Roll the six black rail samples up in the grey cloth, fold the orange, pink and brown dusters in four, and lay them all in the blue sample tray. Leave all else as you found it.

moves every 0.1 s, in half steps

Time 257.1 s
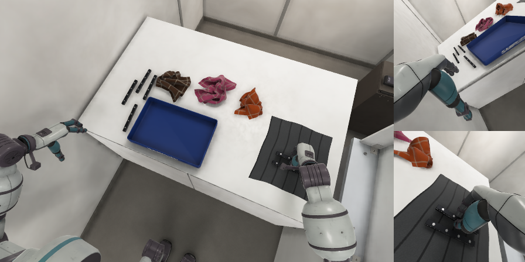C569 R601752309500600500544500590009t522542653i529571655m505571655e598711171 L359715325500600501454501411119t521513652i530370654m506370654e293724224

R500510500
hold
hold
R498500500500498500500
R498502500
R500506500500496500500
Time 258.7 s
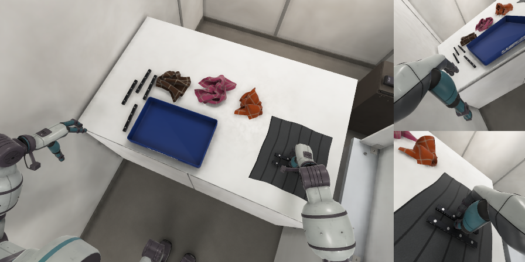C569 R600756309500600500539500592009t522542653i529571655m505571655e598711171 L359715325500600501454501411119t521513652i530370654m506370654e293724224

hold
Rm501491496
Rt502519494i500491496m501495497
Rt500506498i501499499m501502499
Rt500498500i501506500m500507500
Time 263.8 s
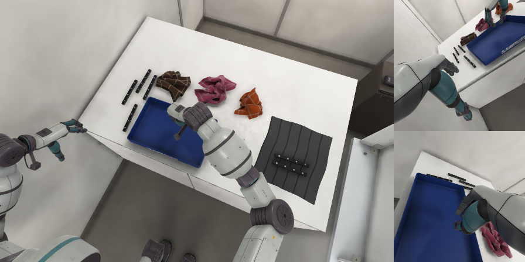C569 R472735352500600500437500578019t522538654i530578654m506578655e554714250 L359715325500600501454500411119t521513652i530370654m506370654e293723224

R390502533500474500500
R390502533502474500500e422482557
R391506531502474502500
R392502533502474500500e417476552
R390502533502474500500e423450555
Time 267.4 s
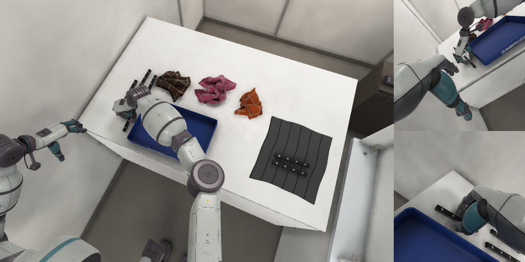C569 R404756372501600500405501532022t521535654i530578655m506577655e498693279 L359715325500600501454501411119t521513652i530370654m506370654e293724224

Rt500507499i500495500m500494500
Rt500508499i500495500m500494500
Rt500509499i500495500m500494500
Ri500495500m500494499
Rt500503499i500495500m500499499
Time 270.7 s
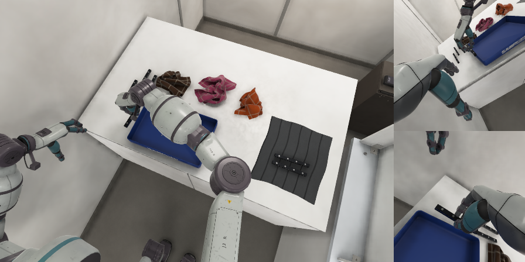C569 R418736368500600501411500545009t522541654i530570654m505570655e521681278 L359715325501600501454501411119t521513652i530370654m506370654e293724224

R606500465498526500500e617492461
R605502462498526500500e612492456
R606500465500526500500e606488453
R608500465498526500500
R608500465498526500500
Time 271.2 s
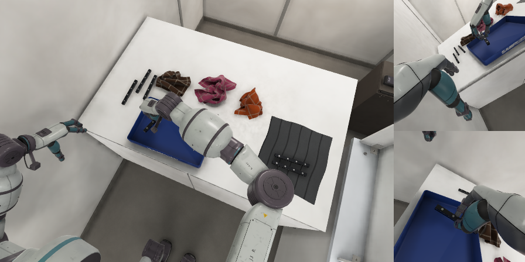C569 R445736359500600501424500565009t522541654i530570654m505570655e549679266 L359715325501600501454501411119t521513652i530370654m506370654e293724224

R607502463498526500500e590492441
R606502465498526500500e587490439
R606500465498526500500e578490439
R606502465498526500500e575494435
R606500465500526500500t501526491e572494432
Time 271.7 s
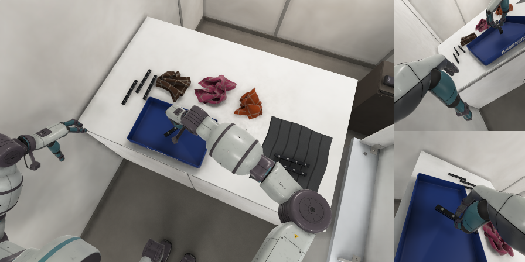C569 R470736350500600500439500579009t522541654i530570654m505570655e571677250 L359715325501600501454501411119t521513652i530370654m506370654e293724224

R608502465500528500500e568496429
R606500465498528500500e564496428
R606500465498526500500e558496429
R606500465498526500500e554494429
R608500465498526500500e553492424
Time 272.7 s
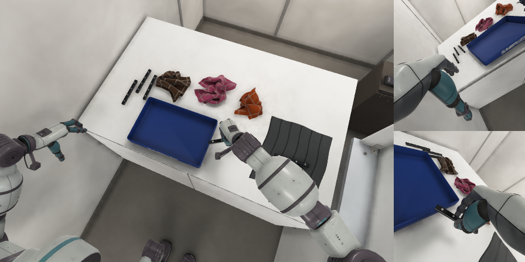C569 R526736331500600501484499599009t521541654i530570654m505570655e598675212 L359715325500600501454501411119t521513652i530370654m506370654e293724224

R532500490
R511500498
hold
hold
hold
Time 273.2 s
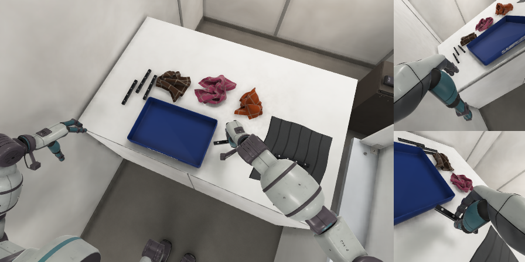C569 R530737330500600500487500599009t521541654i530570654m505570655e599675209 L359715325500600501454501411119t521513652i530370654m506370654e293724224

Re498522498
Re495548495
Re491562494
Re489562496
Re489562494
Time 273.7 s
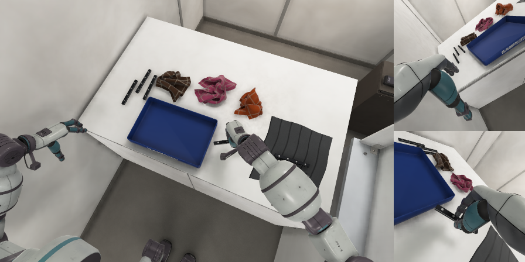C569 R530736330500600500487500599009t521541654i530570654m505570655e598686208 L359715325500600501454501411119t521513652i530370654m506370654e293723224

Re487562495
Re482562497
Re480562498
Re478562498
Re476562500
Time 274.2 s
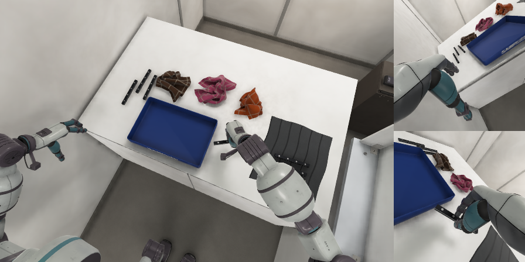C569 R530737329500600499487500599009t521541654i530570654m505570655e593702208 L359715325500600501454501411119t521513652i530370654m506370654e293724224

Re473560501
Re471562503
Re471556503
hold
hold
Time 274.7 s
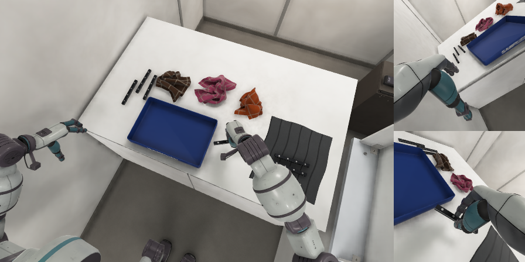C569 R530737329500600500487500599009t521541654i530570654m505570655e587715208 L359715325500600501454501411119t521513652i530370654m506370654e293723224

R500500500500502498500
hold
hold
R521500494500504500500
R546502484500510500500
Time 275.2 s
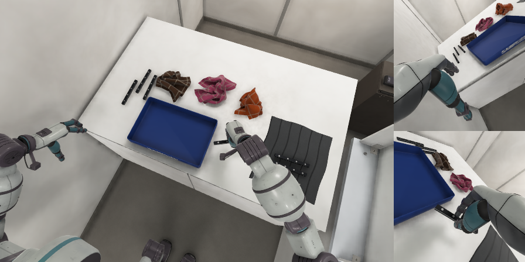C569 R531737329500600500488500599009t521541654i530570654m505570655e587715207 L359715325500600501454501411119t521513652i530370654m506370654e293723224

R576506473500516500500
R591508468500520500500
R604510464500522500500
R604510464500522500500
R606508465500524500500e527484432
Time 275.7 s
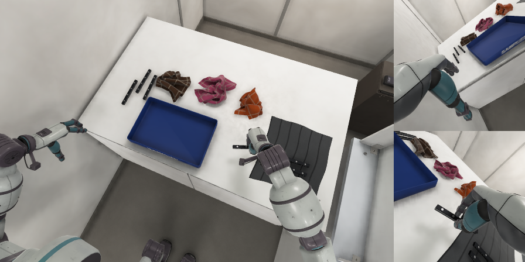C569 R554739321500600500505500600009t521541654i530570654m505570655e593713192 L359715325500600501454501411119t521513652i530370654m506370654e293724224

R604508464500524500500e524482437
R604508464500524500500e521480439
R604510464500522500500e519482442
R606510465500522498500e516482444
R604510466500524498500e513484450
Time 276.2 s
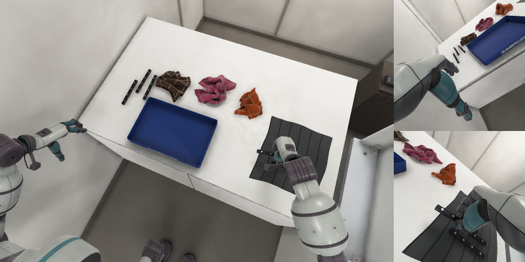C569 R580741312500600500525500597009t521541654i530570654m505570655e598709176 L359715325500600501454501411119t521513652i530370654m506370654e293724224

R598514467500522500500e511484453
R589520470500520500500
R561524479500514498500
R530530489
R509532498
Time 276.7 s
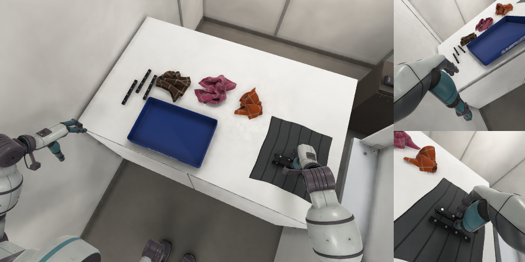C569 R599746305500600500539500592009t521541654i530570654m505570655e600707168 L359715325500600501454501411119t521513652i530370654m506370654e293724224

R502532498498502500500
R498528500
R498522500500500500500
hold
R500502500
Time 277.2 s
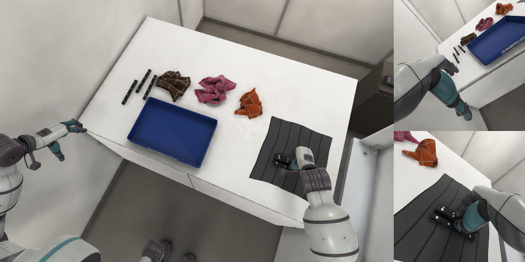C569 R599752305500600500539500592009t521541654i530570654m505570655e599709167 L359715325500600501454501411119t521513652i530370654m506370654e293724224

hold
hold
R500502500
hold
R498504498500498500500
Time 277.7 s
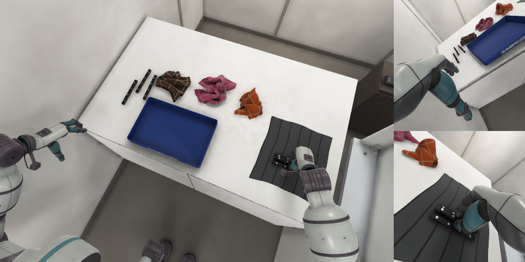C569 R599752305500600500539500592009t521541654i530570654m505570655e599709167 L359715325500600501454501411119t521513652i530370654m506370654e293724224

R498506498500496500500
R498508498t503526491
R500510498500498500500
hold
hold
hold
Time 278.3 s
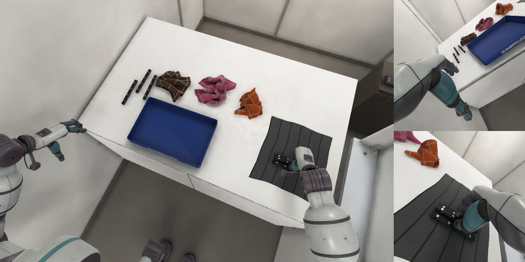C569 R599752305500600500537500593009t521541653i530571655m505570655e599709167 L359715325500600501454501411119t521513652i530370654m506370654e293724224

Rt501513496i499492497m501495498
Rt500499500i500499500m500499500
Ri500501500m500501500
Rt500499500
Rt500499500i500501500m500501500
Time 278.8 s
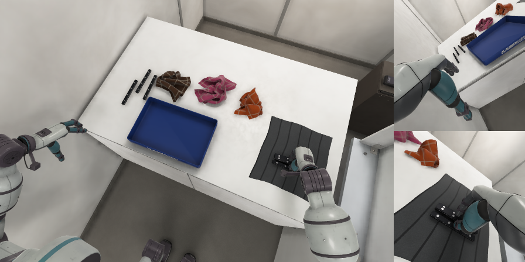C569 R599752305500600500537500593012t521540653i530573655m505572655e599709167 L359715325500600501454501411119t521513652i530370654m506370654e293724224

Rm500501500
Rt500495500i500505500m500505500
Rt500493500i500508499m500510499
Rt500493500i500508499m500510499
Rt500493500i500507500m501508499
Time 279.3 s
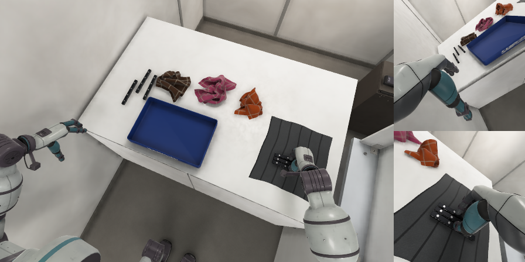C569 R599753305500600500537500593024t521536653i530580654m505581654e599709167 L359715325500600501454501411119t521513652i530370654m506370654e293724224

Ri500502501m501502500
Rt500495501i500499501m500498501
hold
Rt500498501m500497500
Ri499499500
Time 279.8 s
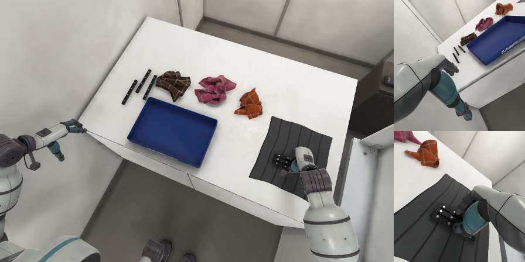C569 R599752305500600500537500593027t521532653i530580655m506580655e599709166 L359715325500600501454501411119t521513652i530370654m506370654e293724224

Rt500500501
Rt500501501
hold
Rt500502500
Rt500502500
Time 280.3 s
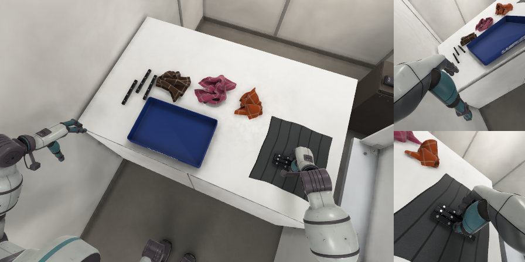C569 R599752305500600500537500593025t521533654i529579655m506579654e599709167 L359715325500600501454501411119t521513652i530370654m506370654e293724224

Rt500500499i501502500m500502500
R502506500t500495499i501507500m500506500
R502504500500502500500t500490499i501511500m500509500
R502498502500506500500t500486500i500516500m500511500
R502492502500506500500t500488500i500519500m500511500
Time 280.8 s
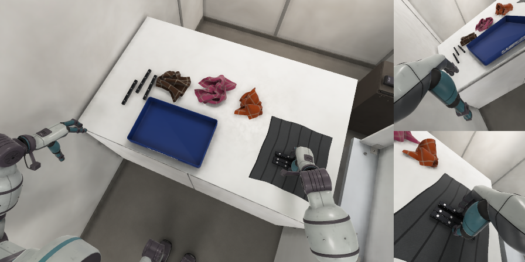C569 R599752305500600500540500592047t521523653i530592654m506590654e599709167 L359715325500600501454501411119t521513652i530370654m506370654e293724224

R502490502500506500500t500490500i500518499m500511500
R502492500t500491500i500510500m500511500
R500496500t500490500i500506500m500511500
Rt500489500i500505501m500511500
Rt500493500
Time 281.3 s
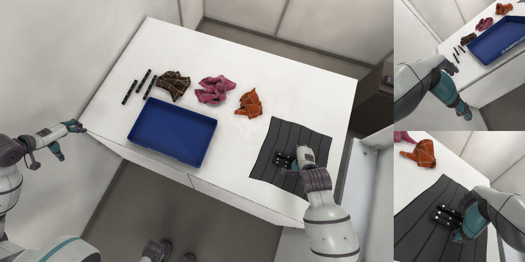C569 R599751305500600500541500591079t521508653i530608655m506607655e599709167 L359715325500600501454501411119t521513652i530370654m506370654e293724224

Rt501497500
hold
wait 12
R500502500
R500506500
R500508500
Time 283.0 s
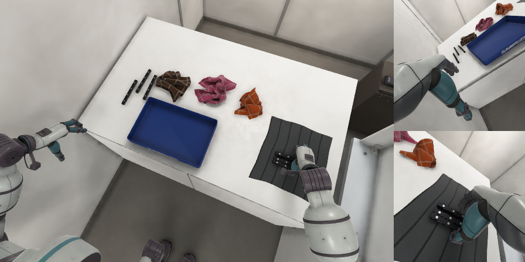C569 R599752305500600500541500591082t522507653i530609655m506609654e599709167 L359715325500600501454501411119t521513652i530370654m506370654e293724224

R500510500
R500512500
R500512500
R498510500
R498508500
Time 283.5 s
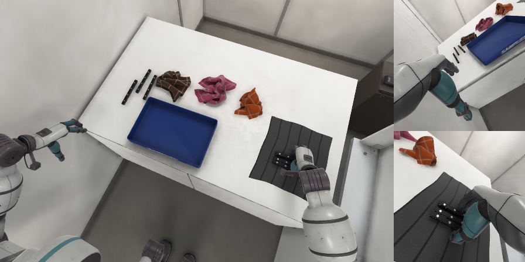C569 R599754305500600500541500591082t522507653i530609655m506609654e598710167 L359715325500600501454501411119t521513652i530370654m506370654e293724224

hold
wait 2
Rt500505500i500498500m500497500
Rt500508500i500494500m500493500
Rt500511500i500491500m500490500
Rt500512500i500489500m500489500
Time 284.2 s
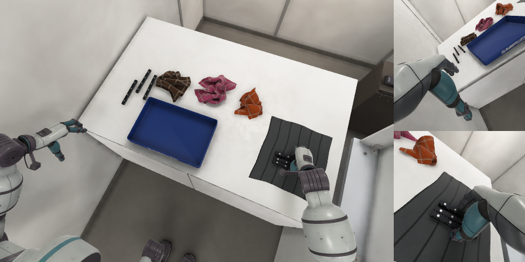C569 R599754305500600500541500591066t522515653i530602655m506601655e598710167 L359715325500600501454501411119t521513652i530370654m506370654e293724224

Rt500511500i500489500m500489500
Rt500509500i500489500m500489500
Rt500507500i500494500m500495500
Rt500502500i500494500m500496500
Rt500498500i500499500m500499500
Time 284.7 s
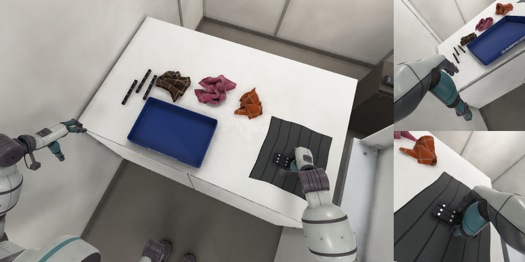C569 R599754305500600500541500591044t522525653i530590655m506590655e598710167 L359715325500600501454501411119t521513652i530370654m506370654e293724224

Rt500500499i500497499m500498499
Rt500507499i500494499m500496499
Rt500510499i500493499m500496499
Rt500508499
Rt500504500m500498500
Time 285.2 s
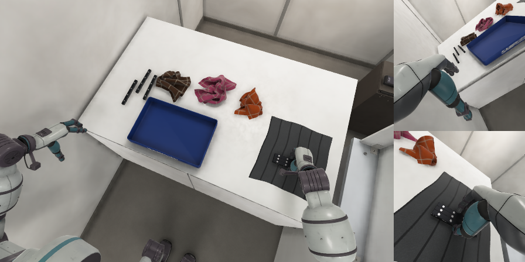C569 R599754305500600500541500591038t522528653i530586654m506587654e598710167 L359715325500600501454501411119t521513652i530370654m506370654e293724224

Rt499500500i500502500m500501500
Rm500502501
Ri499503500
hold
Ri499500500
Rt500501501i500499500
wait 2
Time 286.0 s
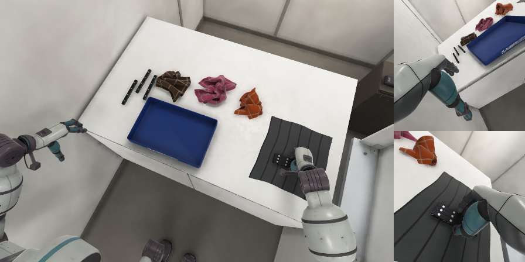C569 R599754305500600500541500591042t521527654i529588654m506589655e598710167 L359715325500600501454501411119t521513652i530370654m506370654e293724224

hold
Rt501502500
Rt501503499
Rm500499500
hold
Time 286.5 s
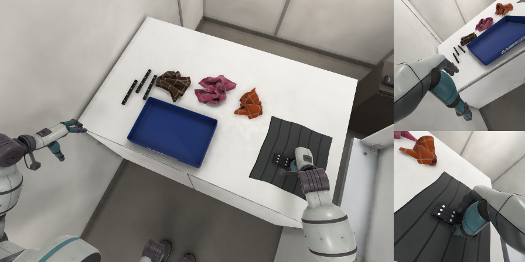C569 R599754305500600500541500591041t521527654i529589654m506589655e598710167 L359715325500600501454501411119t521513652i530370654m506370654e293724224

Ri501499500
Rm499499499
Rt500499499i501503500m499503499
Rt500494499i500508500m500507499
Rt500492499i500510500m500509499
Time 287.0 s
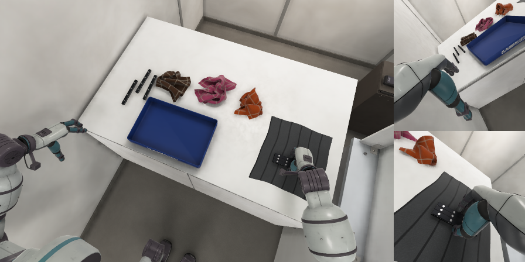C569 R599754305500600500541500591049t521524653i530593655m505593654e598710167 L359715325500600501454501411119t521513652i530370654m506370654e293724224

Rt500493500i499506500m501505500
Rt500497501i499501500
hold
Ri500499500
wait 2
R500492500
R500482500
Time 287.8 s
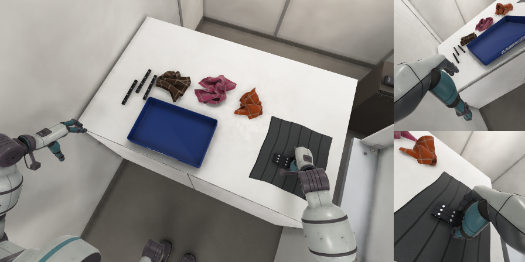C569 R599754305500600500541500591057t521520653i530596655m506597654e598710167 L359715325500600501454501411119t521513652i530370654m506370654e293724224

R500468500
R500460500
R502456500e508480503
R502458500e508480503
R502466500e506486503
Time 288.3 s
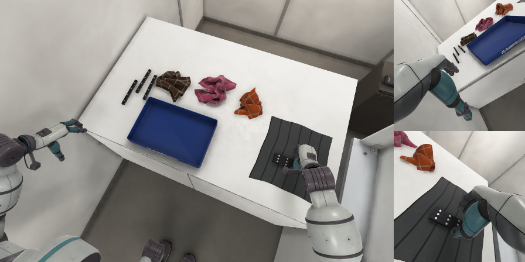C569 R599745305500600500541500591057t521520653i530596655m506597654e600706168 L359715325500600501454501411119t521513652i530370654m506370654e293723224

R500476500e504492503
R500486500
hold
hold
hold
Re496512501
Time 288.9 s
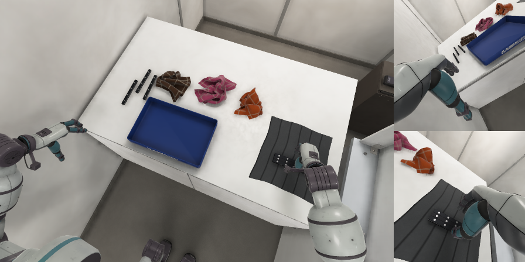C569 R599741305500600500541500591057t521520653i530596655m506597654e600705168 L359715325500600501454501411119t521513652i530370654m506370654e293723224

Re485536505
Re476556510
Re469564515
Re466566516
Re462566519
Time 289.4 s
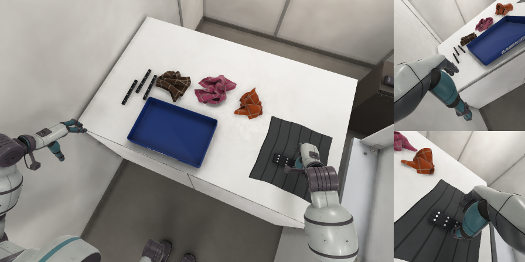C569 R599741305499600500541500591056t521520653i530596655m506597654e594718171 L359715325500600501454501411119t521513652i530370654m506370654e293724224

Re459566523
Re454564526
Re452564530
Re449564533
Re446562537
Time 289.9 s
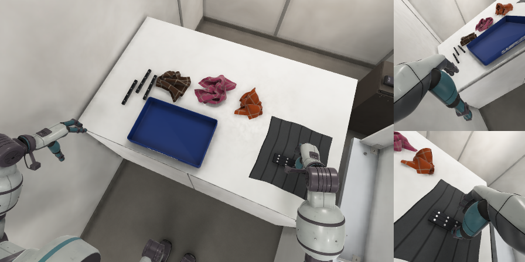C569 R599741305499600500541500591056t521520654i530596655m506597654e583734177 L359715325500600501454501411119t521513652i530370654m506370654e293724224

Re444558540
Re441554544
R500500500e441548542
Re462530530
hold
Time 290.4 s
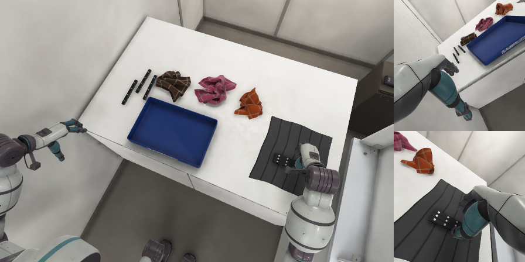C569 R599741305499600500541500591056t521520653i530596655m506597654e569747187 L359715325500600501454501411119t521513652i530370654m506370654e293723224

hold
hold
Le506508503
Le516524511
Le527540517
